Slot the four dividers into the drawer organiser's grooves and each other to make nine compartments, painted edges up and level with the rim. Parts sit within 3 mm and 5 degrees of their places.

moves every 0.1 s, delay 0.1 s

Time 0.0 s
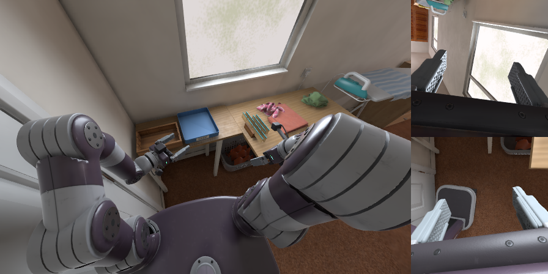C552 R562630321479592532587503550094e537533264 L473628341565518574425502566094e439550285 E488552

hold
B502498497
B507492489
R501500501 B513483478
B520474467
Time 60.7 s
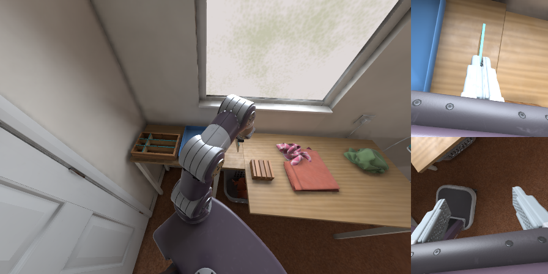C550 R611631226516592535588503452094e551533216 L548668393504583555600500494003e523565325 E547550

L449502519497501500500
L448501518498501501500
L447501517
L446502516
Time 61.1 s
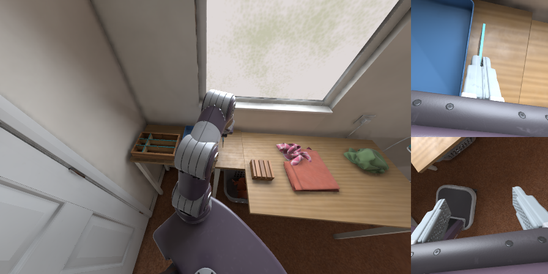C550 R611631225516592535588503452094e551533216 L526669401505586551600499492003e511564331 E547550

L446502513501500500500
L446501511501501500500
L445500510502501501500
L445500509503500501500
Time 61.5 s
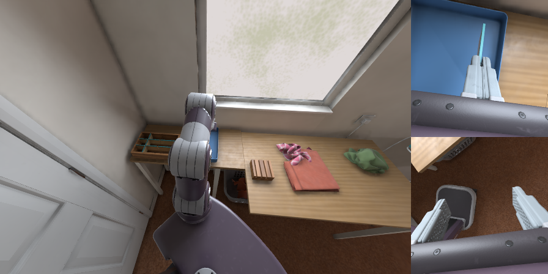C550 R611631225516592535588503452094e551533216 L501671407506585552600499491003e495567333 E547550

L445501506503500500500
L445501504504500500500
L445500503505500500500
L445500502505500500500
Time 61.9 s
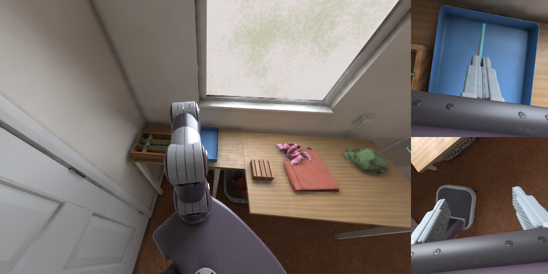C550 R611631225516592535588503452094e551533216 L480671409507583556600499490003e486572330 E547550

L445501500506500500500
L445501498507500500500
L445500496507500500500
L445500494507499500500
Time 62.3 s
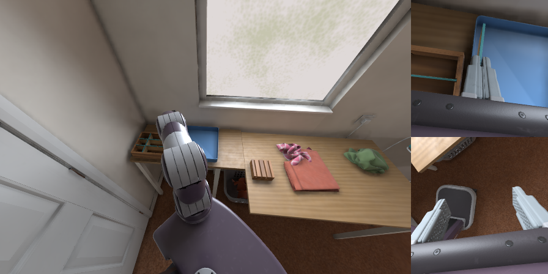C550 R611631226516592535588503452094e551533216 L454672408508577564599499489003e472582324 E547550

L446502492508499499500
L446504490508499499500
L447507489508498500500
L450510488508498500500
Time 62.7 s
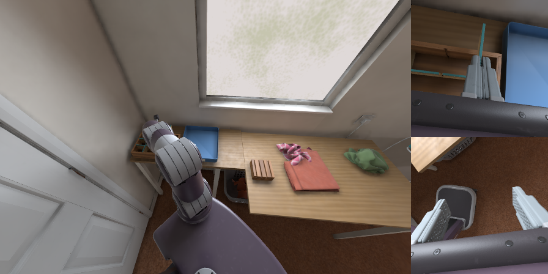C550 R612631226516592535588503452094e551533217 L431674404508569572600498490003e460590321 E547550

L460512489507498500500
L472511491506498500500
L486506495
hold
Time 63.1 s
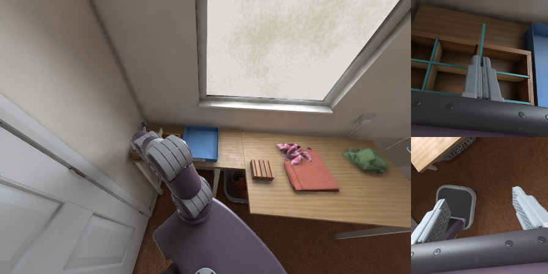C550 R612631226516592535588503452094e552533217 L418679401507563578600498492003e454597319 E547550

L501499500
hold
hold
L501501499
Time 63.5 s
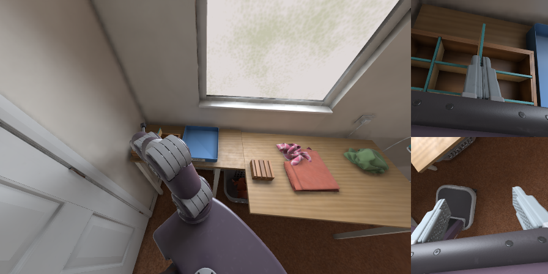C550 R612631226516592535588503452094e551533217 L418679401507563578600499492003e453598319 E547550

L502503498501500500500
L502505499
L501505499
L501505499
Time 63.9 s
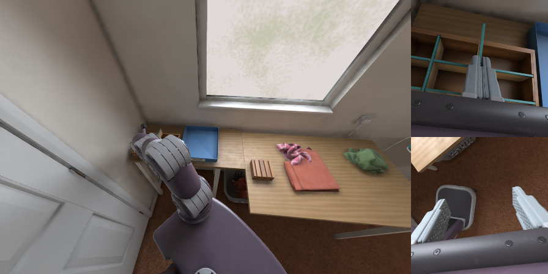C550 R612631226516592535588503452094e551533217 L418681400507562578600499492003e453600319 E547550

L501504500
L501504500
L501505499
L501505499
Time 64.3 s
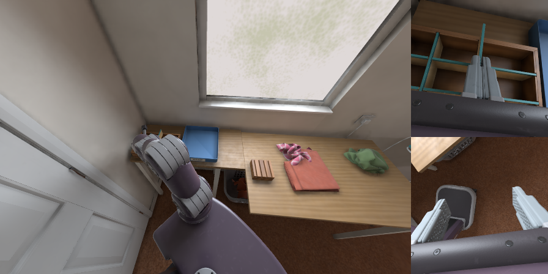C550 R612631226516592535588503452094e551533217 L418684400507562578600499492003e452602320 E547550

L501504500
L501504500
L501503500
hold
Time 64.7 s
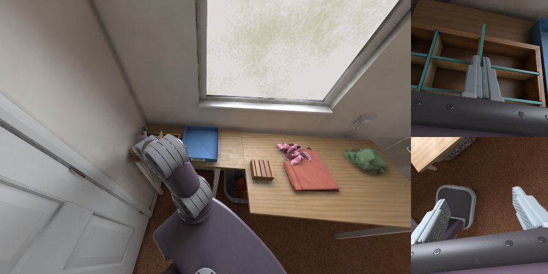C550 R612631226516592535588503452094e551533217 L418685401507561579600499492003e452603320 E547550

L501502500
hold
hold
L501497501
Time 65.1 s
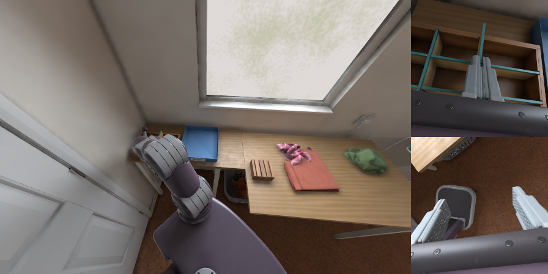C550 R612631226516592535588503452094e551533217 L418685400507561579600499492003e452604320 E547550

L501491501
L501486500
L502486499
L501490499
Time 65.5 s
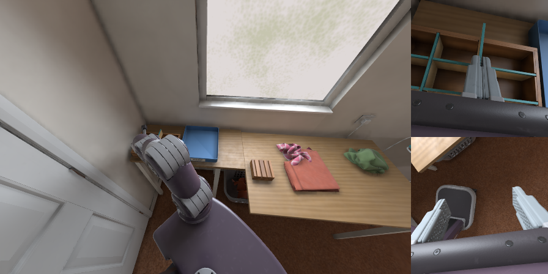C550 R612631225516592535588503452094e551533216 L418682400507562578600499493003e453601319 E547550

L501495500
hold
hold
hold
L501499499499500500500
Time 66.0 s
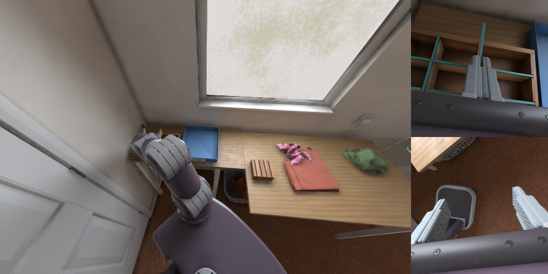C550 R612631226516592535588503452094e551533216 L418680400507562578600499492003e453599319 E547550

L500501499
L500502499499500500500
L501504499
L501505500
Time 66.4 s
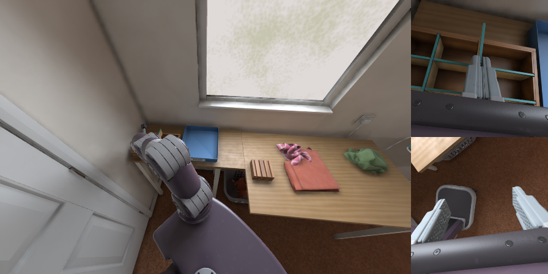C550 R612631226516592535588503452094e551533217 L418682400507563577600498492003e452600320 E547550

L501505500
L501505499
L501504499500500501500
L501504499
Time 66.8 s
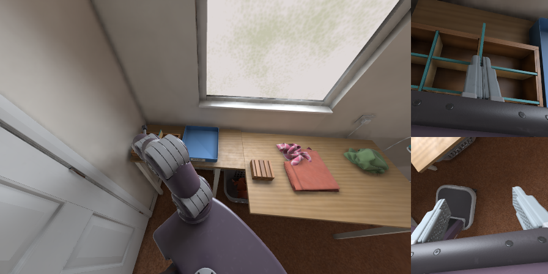C550 R612631226516592535588503452094e551533217 L418684400507563577600499492003e452602320 E547550

L501505499
hold
hold
hold
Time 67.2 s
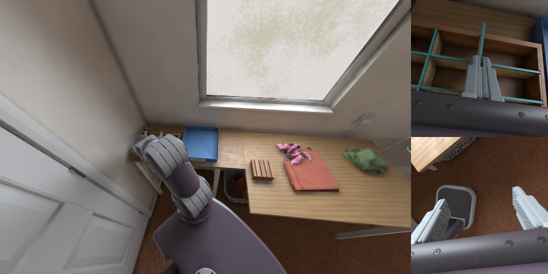C550 R612631226516592535588503452094e551533216 L418686400507563577600499492003e452603320 E547550

L501506500
L501513500
L500518500
L500518499
L501514500
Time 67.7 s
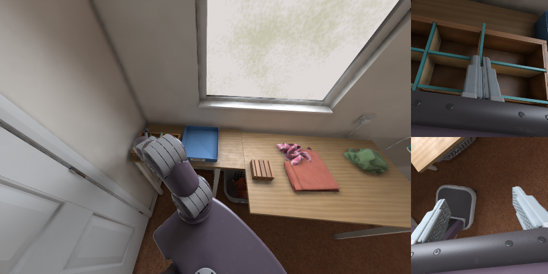C550 R612631226516592535588503452094e551533217 L418691400507563577600499492003e451607321 E547550

L501508499
L501503499
hold
L501500500
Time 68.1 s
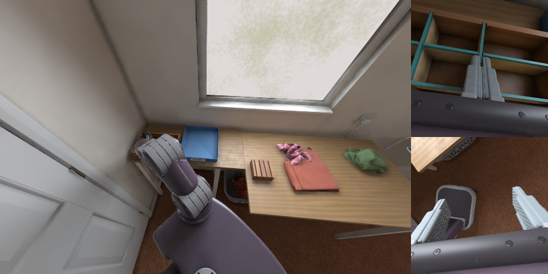C550 R612631226516592535588503452094e551533217 L418695400506563577600499492003e451611322 E547550

hold
L501500500500500500515
L501500500500500500513
hold
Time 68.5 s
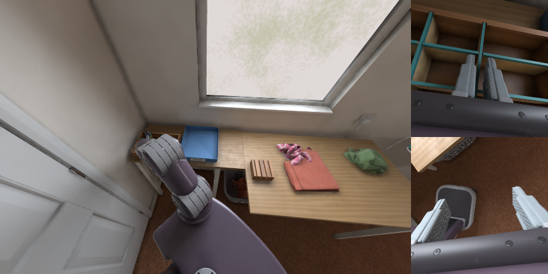C550 R612631226516592535588503452094e551533217 L418696400507563577600499492018e451611322 E547550

hold
L501496499
L501485499
L501473499500500500510
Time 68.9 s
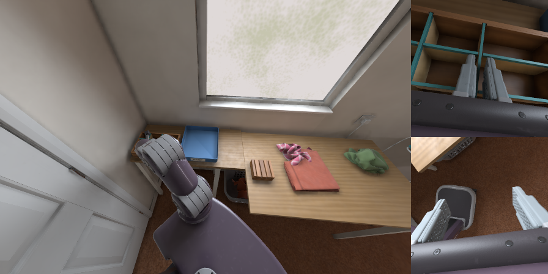C550 R612631225516592535588503452094e551533216 L418695400507563577600499492016e451610321 E547550

L503466496
L506465492500500500540
L511466485500500500540
Re500501500 L515468479500501500538e510463486
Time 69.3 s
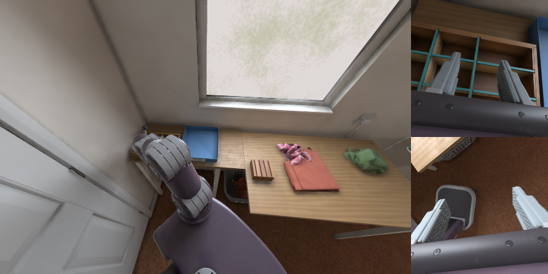C550 R612631225516592535588503452094e551533216 L419681398506563577600499493066e453600319 E547550

Re500502500 L517470476e509460487
Re499502500 L516472477499501499500e509463487
Re499502500 L514477481e508470489
Re499502500 L511482486e505477492
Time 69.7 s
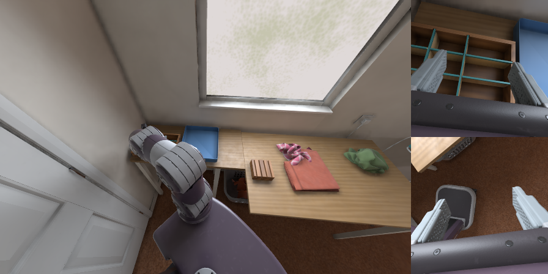C550 R612631226516592535588503452094e551534217 L426667388506563577600499493094e459581311 E547550

L506491493e503488497
L503497498e501497499
L501499500e500500501
Le500500501
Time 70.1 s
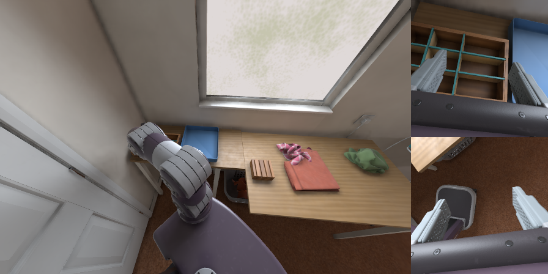C550 R611631226516592535588503452094e550534217 L428665386507563577600499492094e460578310 E547550

hold
hold
hold
hold
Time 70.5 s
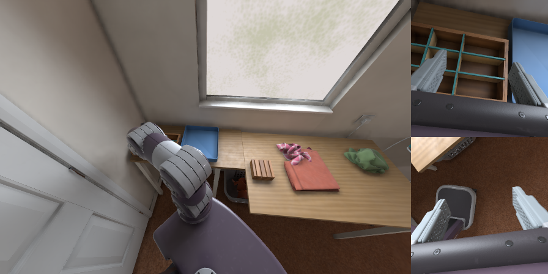C550 R611631226516592535588503452094e550534217 L428665386507563577600499492094e460578310 E547550

hold
hold
hold
hold
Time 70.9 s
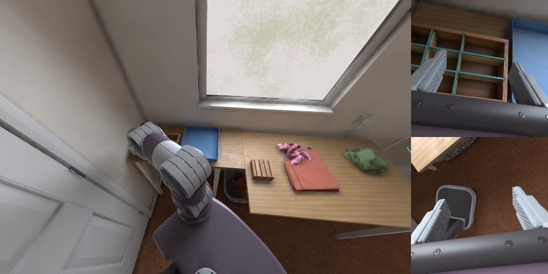C550 R612631226516592535588503452094e550534217 L428665386507563577600499492094e460578310 E547550

done
